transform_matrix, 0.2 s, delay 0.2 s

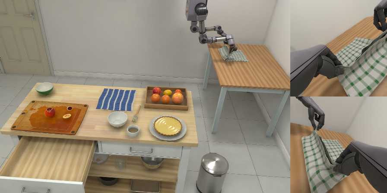R 493 -88 115, -2 24 -97, 73 67 15, 0, tips 15 35 126, 21 50 125, 5 50 126, -12 43 56, -28 40 51. L 487 163 115, 12 -20 -97, -96 24 -17, 0, tips 15 -37 125, 21 -52 126, 5 -50 126, -12 -43 55, -28 -40 51. Base. Camera -489 -2937 1452, -1 81 -58, 100 3 2
right matrix: -0.682 0.731 -0.024 0.493 0.706 0.666 0.243 -0.088 0.194 0.149 -0.970 0.115; gripper: 0.000; thumb: 0.015 0.035 0.126; index: 0.021 0.050 0.125; middle: 0.005 0.050 0.126; ring: -0.012 0.043 0.056; little: -0.028 0.040 0.051
left matrix: -0.268 -0.956 0.119 0.487 -0.950 0.242 -0.197 0.163 0.159 -0.166 -0.973 0.115; gripper: 0.000; thumb: 0.015 -0.037 0.125; index: 0.021 -0.052 0.126; middle: 0.005 -0.050 0.126; ring: -0.012 -0.043 0.055; little: -0.028 -0.040 0.051
base: 0.000 0.000 0.000

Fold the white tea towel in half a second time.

right matrix: -0.681 0.732 -0.023 0.491 0.706 0.665 0.242 -0.089 0.193 0.149 -0.970 0.114; thumb: 0.018 0.062 0.115; index: 0.020 0.036 0.120; middle: 0.005 0.038 0.119; little: -0.027 0.039 0.051
left matrix: -0.268 -0.956 0.121 0.485 -0.950 0.241 -0.197 0.163 0.159 -0.168 -0.973 0.115; thumb: 0.018 -0.062 0.115; index: 0.020 -0.037 0.120; middle: 0.005 -0.038 0.119; ring: -0.012 -0.042 0.056; little: -0.027 -0.039 0.051
base: -0.002 0.000 0.000
